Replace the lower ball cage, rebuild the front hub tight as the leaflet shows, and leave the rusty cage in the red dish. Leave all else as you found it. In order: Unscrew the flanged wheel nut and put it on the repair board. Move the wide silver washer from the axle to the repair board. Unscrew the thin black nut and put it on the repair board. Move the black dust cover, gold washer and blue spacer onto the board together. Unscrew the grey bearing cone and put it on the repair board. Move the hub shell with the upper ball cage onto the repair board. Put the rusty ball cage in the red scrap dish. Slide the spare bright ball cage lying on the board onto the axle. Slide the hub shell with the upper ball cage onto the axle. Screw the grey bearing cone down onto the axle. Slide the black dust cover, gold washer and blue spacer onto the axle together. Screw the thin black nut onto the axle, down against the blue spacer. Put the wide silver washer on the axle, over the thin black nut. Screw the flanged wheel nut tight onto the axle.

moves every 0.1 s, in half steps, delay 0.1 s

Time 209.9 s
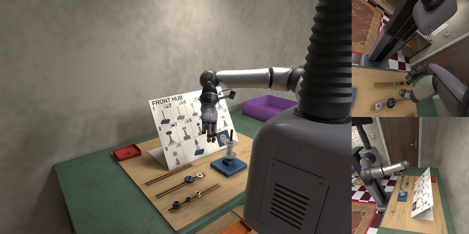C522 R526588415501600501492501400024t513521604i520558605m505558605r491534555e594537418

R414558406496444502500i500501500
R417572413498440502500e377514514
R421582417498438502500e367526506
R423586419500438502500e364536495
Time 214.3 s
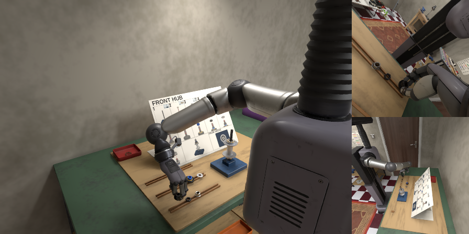C522 R503619392500600500559500419012t513525604i520550605m505550605r491535550e554546418

R570420569500496500500i499497499e585462519
R572418571500496500500t501506499m500497499
R572418573500496498500t501507498i499496499
R572418573500496498500r500500499
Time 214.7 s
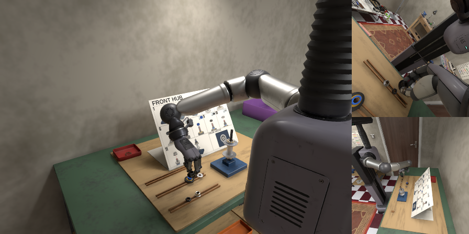C522 R515605404499600500560500420012t513526604i520550605m505550605r491535550e569540421

R570418573500494498500
R570418573
R572418573500496498500e563466490
R572418573500496498500e555456485
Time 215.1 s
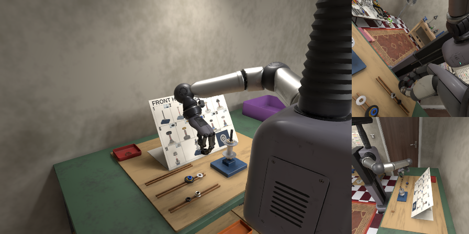C522 R527592417500600500563500422012t513526604i520550606m505550605r491535549e581534421

R573424575500494498500e549448481
R577436579e543448479
R581456583500494500500e537456480
R587478588500494500500e533470484
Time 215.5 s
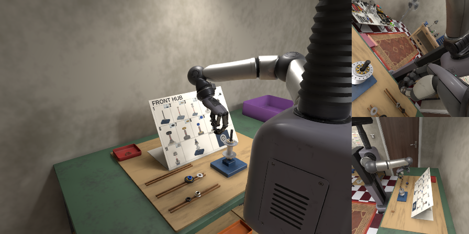C522 R540581430500600499565500424012t513526604i520550606m505550605r491535549e589526417

R581494583e525480488
R570502571502494498500
R549504549
R526502526
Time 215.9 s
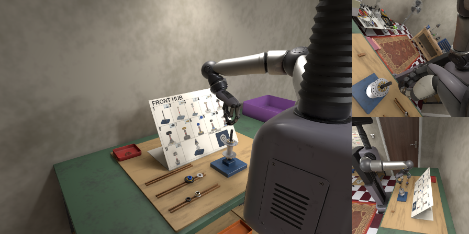C522 R553580443499600499567500426012t513526604i520550606m505550605r491535549e593524416

hold
hold
hold
hold
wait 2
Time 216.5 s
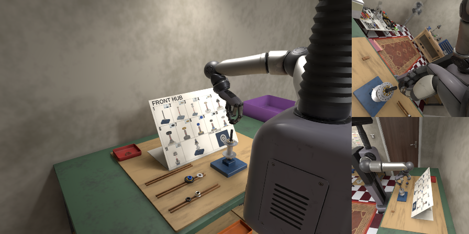C522 R554580444500600500567500426012t513526604i520550606m505550605r491535549e593524416

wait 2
R500508498
R500518500
R500528500
R498530500
R498528498
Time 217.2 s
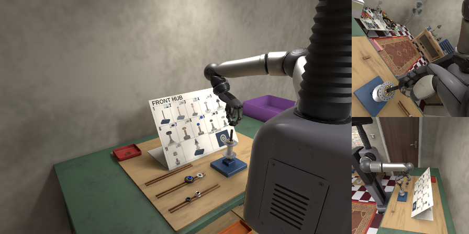C522 R554584444500600500567500426012t513526604i520550606m505550605r491535549e592525416

R498528498
R500532496
R500542496
R500548498
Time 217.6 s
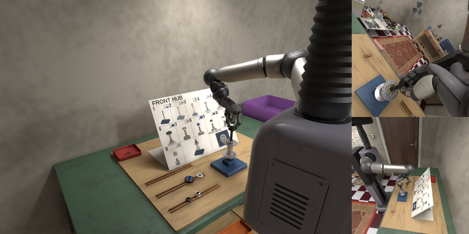C522 R554589444500600500567500426012t513526604i520550606m505550605r491535549e591527417

R500548498
R500538498
R498526498
R498516498
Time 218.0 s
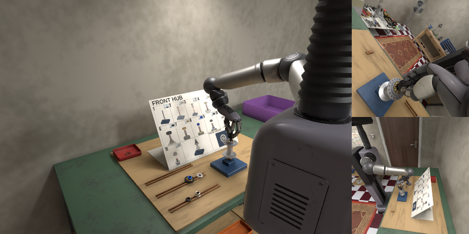C522 R554597444500600500567499426012t513526604i520550606m505550605r491535549e590529418

R498510498
hold
hold
hold
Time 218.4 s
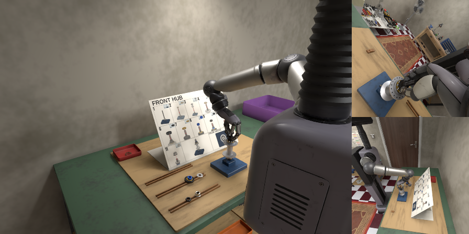C522 R554599444500600500567500426011t513526604i520550606m505550605r491535549e590529418

R500502498500522500500t501510498i499494498m500495498r500501499
R500502498500548500500t501510497
R500502498500586500500e528520498
R500502498500614500500t502510497r500500499
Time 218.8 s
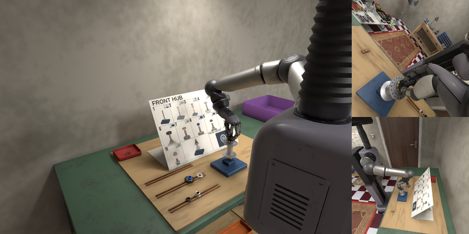C522 R554599444500600500549500413011t512526604i520550605m506549605r491536548e591530418

R500502498500634500500m499495498
R500502498500642500500t502511497
R500502498500644500500
R500502498500644502500
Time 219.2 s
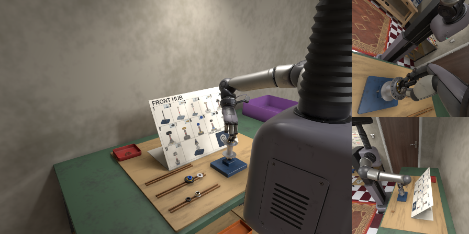C522 R554599445500600501473501404010t512526604i520549605m505549605r491536547e604534415

R500502496498644502500
R498502496498644502500
R498502496498644502500e600630412
R498502496500644502500t505510497
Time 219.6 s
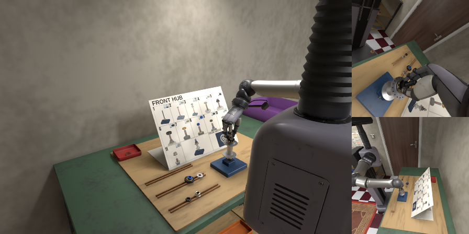C522 R554599444500600500411501454010t511526604i520549605m505549605r491536547e623550403

R498502496500646502500
R498502496500646500500e547572419
R500502496500646502500
R500502496500644502500
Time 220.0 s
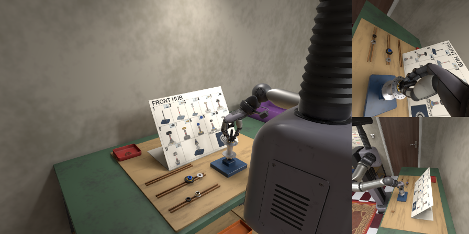C522 R554599444501600500406501535010t511527604i520549605m505549605r491536547e631564390

R498502496500644502500e507508486
R498502496502644502500
R496502496502644502500
R496502496502644502500
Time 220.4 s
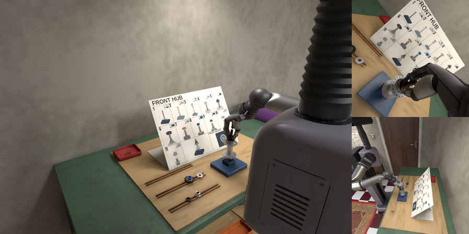C522 R554599444500600499463501593010t512527604i520550605m505550605r491536547e631563391

R496502498502644500500
R498502498502644498500
R498502498502646498500
R500502498502646498500
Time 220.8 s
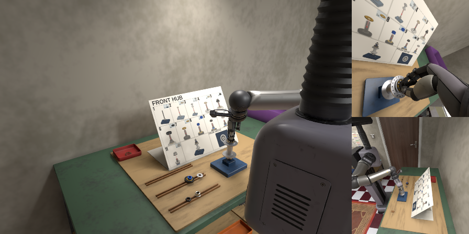C522 R554599445499600499543501590010t513527604i520550605m505550605r491536547e618544408

R498502498500646498500
R498500498500636498500
R498500496500598498500
hold
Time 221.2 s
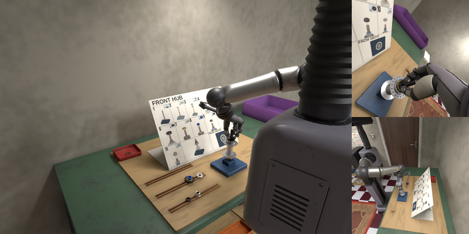C522 R554599445500600500594500535010t513527604i520550605m505549605r491536547e600532416

R498500496500520500500
hold
hold
hold
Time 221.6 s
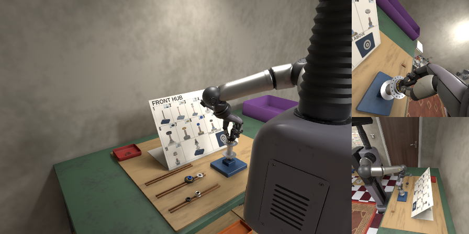C522 R554599444500600500596500527010t514527604i520550605m505549605r491536547e598531416

Rt501505499i499497499m500497499
R498498498500492500500t499500500i500499500m500499500
R498498498500454500500t500498500i500502500m500502500
R498498498500412500500t500497500i500503500m500503500e561526480
R498498498500380500500t500496500i500504500m500504500
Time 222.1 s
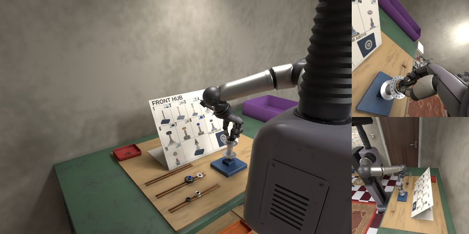C522 R554599444500600500592500539013t514525604i520551606m505551605r491536547e602532415

R498498498500368500500t500494500i500507500m500508500r500499502
R498498498502364500500t500497500r500499504
R496498496502364500500t499498500r500499504
R496498496502364500500m501501500r500499505
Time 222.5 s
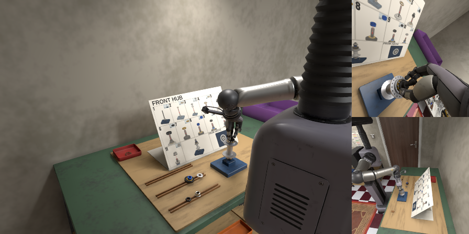C522 R554599444500600499540501592025t514521604i520558606m505558605r491535550e621548405

R498498496502364500500i499500500r500499504
R500498498502362500500r500499504
R502498500504362500500
R502498502504362500500
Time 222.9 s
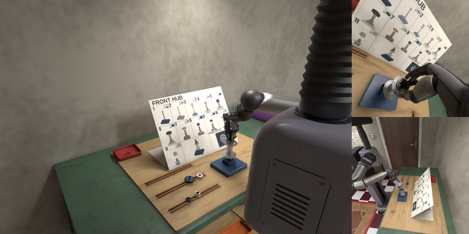C522 R554599444500600498462502593026t513520604i520559606m505558605r491534555e631565390

R500498502504364502500
R500498502502364502500
R498498500502364502500e479472543
R496496500502362502500
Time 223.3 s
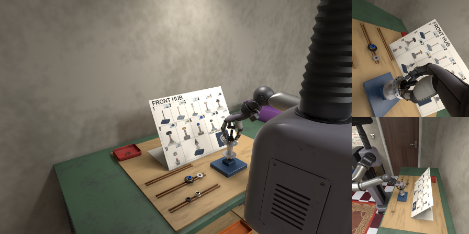C522 R554599444501600499408501538026t513520604i520559606m506558605r491534555e631563390

R496498500500362502500
R498496500500362502500
R498496500500362502500
R498496500500364502500
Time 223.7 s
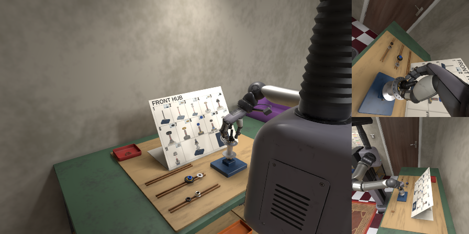C522 R554599444501600500408501460026t513520604i520559606m506558605r491534555e622549404

R498496500500364502500
R496498498500364502500
R496498498500362502500
R496498498500362500500
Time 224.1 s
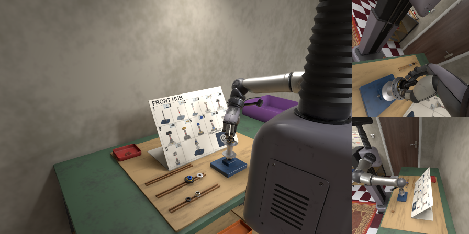C522 R554599444500600500464500407026t513520604i520559606m506558605r491534555e604534415

R498498498500362500500
R498498496498364500500
R498498496498370500500e453484509
R498498498500408498500
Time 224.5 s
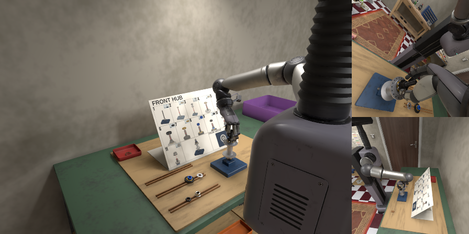C522 R554599444499600500542500409026t513520604i520559606m506558605r491534555e591530418

R500498498500450498500
hold
R500498498500496500500
hold
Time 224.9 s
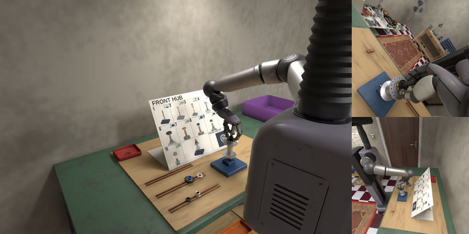C522 R554599444500600499568499427026t513520604i520559606m506558605r491534555e590529418

hold
Rt500504500i500494500m500495500
hold
Rt500504500i500494500m500495500
Rt500503501i500494500m500495500
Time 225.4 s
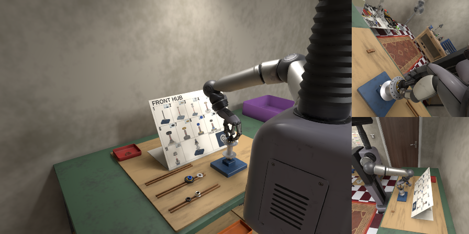C522 R554599444500600499568500427018t513523604i520554606m506554605r491534555e590529418

Rt500503500i500494500m500495500
Rt500504500m500495500
Rt500501500i500499499m500494500
R500500498500504500500t500504499i500496498m500498499
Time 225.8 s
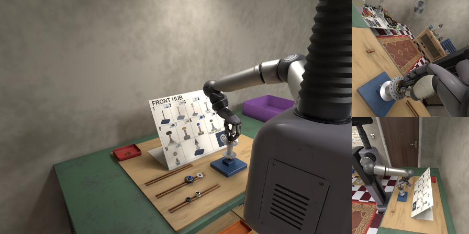C522 R554599444500600499568500427013t513525605i520551606m506549606r491534555e590529418

R500500498500528500500t501509498i499493498m499497498r500500499
R500500500500558500500t501512496i499492498m499496497r500500497
R500500500502594500500
R500498498502618500500t502512497
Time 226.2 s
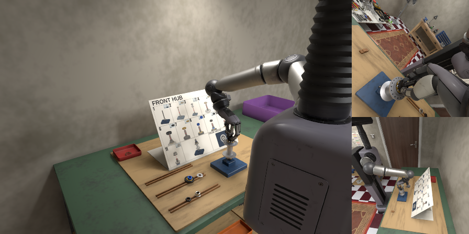C522 R554599444500600500545500411011t511526604i521549606m505549605r491534553e591530418

R500498498500634500500t503512497i498492498m500495498r500500498
R500498498500640500500t504514496i498491497m500494497r500500498
R502498498500642500500t505516495m500493497r500500498e607548463
R502500498500644500500r500500498
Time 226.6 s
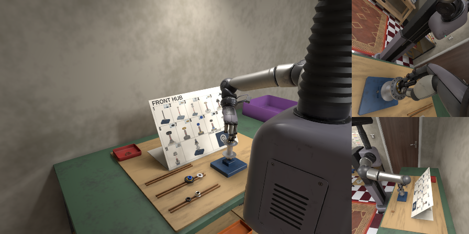C522 R554599444500600501469501405010t511526604i521549606m505549605r491534551e604534414

R502500498500644502500r500501498
R500500496500644502500r500501498
R500500496500642502500
R500500496500642502500
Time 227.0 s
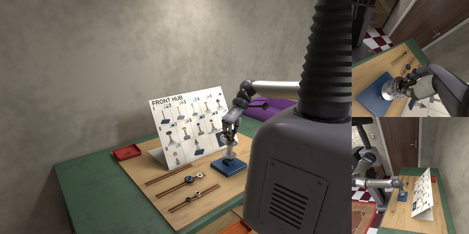C522 R554599445501600500409501459010t510527604i521549606m505549605r491535549e623552402

R500500496500644502500t506515495r500501499
R500500496500644502500e543572421
R500500494502644500500
R500500494502644500500
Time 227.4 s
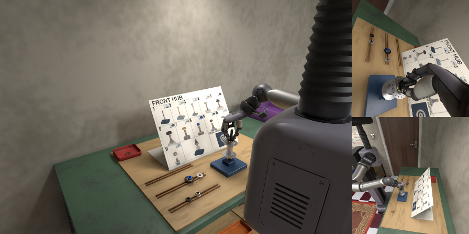C522 R554599445501600499408501539010t511527604i521549606m505549605r491536548e631565390

R500500494502642500500t507515495i497490496r500501499e505506490
R498500494502642502500
R498500494502644500500
R496500494502644500500
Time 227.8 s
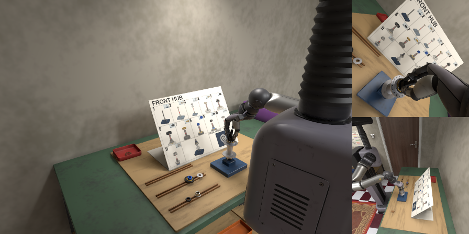C522 R554599445500600498467501594010t513527604i520551606m505550605r491536547e631563391

R496500496502644498500
R496500496504644498500
R498500496502644496500
R498500496502644496500
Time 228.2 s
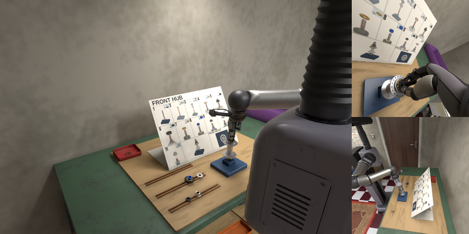C522 R555599444499600499547501588010t514527604i520550606m505549605r491536547e617543408

R498498498502642496500
R496498498502634496500t502514495
R496498498502596498500
R496498498500554498500
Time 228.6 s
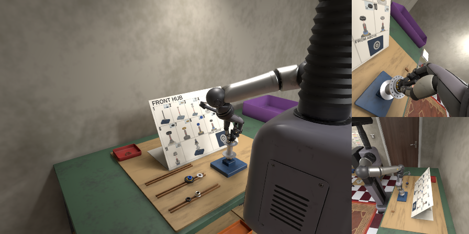C522 R554599444500600500595500531010t514526604i520550606m505548605r491536547e599531416

R496498498500520500500
hold
Rt502511497i499491497m500497498
Ri499490497
Rt501506499i499495499m500498499
R498498500500498500500t500501500i499500500m500499500
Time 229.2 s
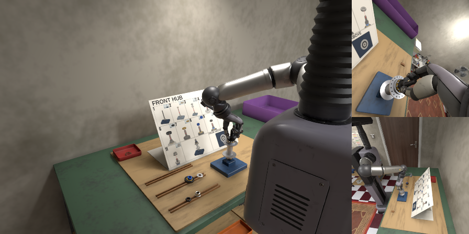C522 R554599444500600500597500523011t514526604i520550606m505549605r491536547e598530416

R498498500500474500500t500499500i499501500m500501500e510492495
R498500500500432500500t500497500i499502500m500502500
R498498498500394500500t500496500i500503500m500504500
R500498498500372500500t500493500i500508499m500509500r500499502
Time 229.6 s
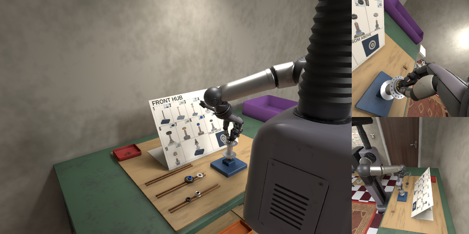C522 R554599445500600500586500551016t514523605i519553606m505551605r491536547e602530414

R498498496500364500500t499496500i500507499m500509500r500499504
R496500496500362500500t499498500i500504499m500506500r500499504e627656424
R494500496502362500500m500502500r500499505e612680403
R498500498502362500500r500499504
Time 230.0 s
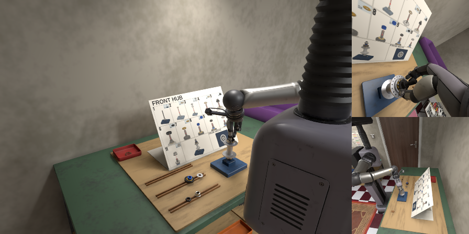C522 R554599444499600498523502597027t513519605i519559605m505559605r491535551e622551403

R502498500504364500500m500499500r500499504
R504498500504364500500
R504498500504362500500e526546440
R502498500504362500500
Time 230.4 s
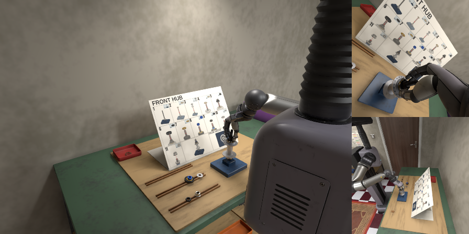C522 R554599444500600499447501585027t513519605i519559605m505559605r491534555e631568388

R500498502502362502500e500498502
R498498502502362502500
R496498502502362502500
R496496500502362502500
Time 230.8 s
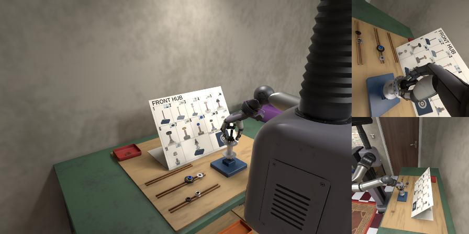C522 R554599444501600500402501521027t513519605i519559605m505558605r491534555e630565391

R496496498500362502500
R498496498500362502500
R500496500500362502500
R500496500500362502500
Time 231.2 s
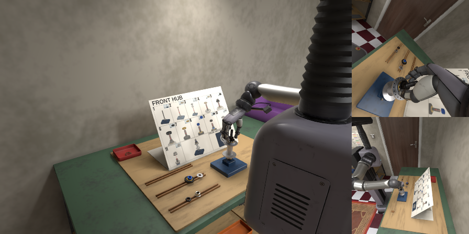C522 R555599444501600500417501444027t513519605i519559605m505558605r491534555e620547405

R498496500500362502500
R494496498500362502500
R494498498498362502500
R496498498498362500500
